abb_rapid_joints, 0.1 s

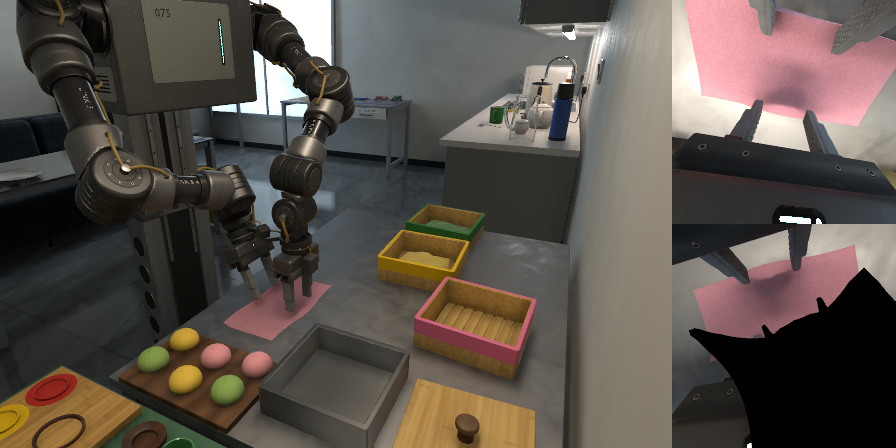R joints 45 12 -99 98 -61 -67 148, 372 -38 36, 38 8 -92, 21 -98 0, 58. L joints 68 -11 -122 60 -56 -6 -3, 463 -18 33, 0 0 -100, -21 98 0, 57. Torso joints 899. Base. Camera 1073 -584 548, -61 70 -38, 75 66 -1
T_ROB_R: MoveAbsJ [45.5,11.9,-98.7,98.2,-60.8,-66.8,148.4], vmax, fine, tool0;
T_ROB_R: g_MoveTo 57.9;
T_ROB_L: MoveAbsJ [68.2,-10.5,-122.4,60.4,-55.5,-5.7,-2.6], vmax, fine, tool0;
T_ROB_L: g_MoveTo 57.3;
Set_torso [899.4];
Set_base [0.0,0.0,0.0];

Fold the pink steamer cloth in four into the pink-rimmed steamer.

T_ROB_R: MoveAbsJ [46.4,12.1,-102.0,96.6,-53.9,-65.3,144.5], vmax, fine, tool0;
T_ROB_L: MoveAbsJ [65.5,-10.6,-120.3,56.3,-56.0,-6.8,-6.4], vmax, fine, tool0;
